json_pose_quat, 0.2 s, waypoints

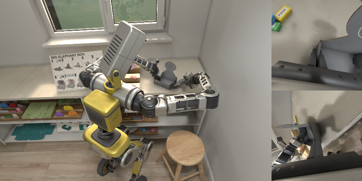R 547 -206 93, 23 71 -66, -5 -67 -74, 0. L 608 14 25, 59 -5 -80, -8 -100 1, 6. Base. Camera -441 -516 923, 59 45 -67, 57 -82 -5
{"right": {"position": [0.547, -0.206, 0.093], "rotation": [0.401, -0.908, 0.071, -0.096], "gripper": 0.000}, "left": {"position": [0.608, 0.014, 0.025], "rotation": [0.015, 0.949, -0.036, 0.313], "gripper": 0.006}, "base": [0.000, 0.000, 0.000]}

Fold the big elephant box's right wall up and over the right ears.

{"right": {"position": [0.547, -0.218, 0.108], "rotation": [0.401, -0.908, 0.074, -0.097]}, "left": {"position": [0.607, 0.013, 0.022], "rotation": [0.009, 0.948, -0.044, 0.315], "gripper": 0.000}}
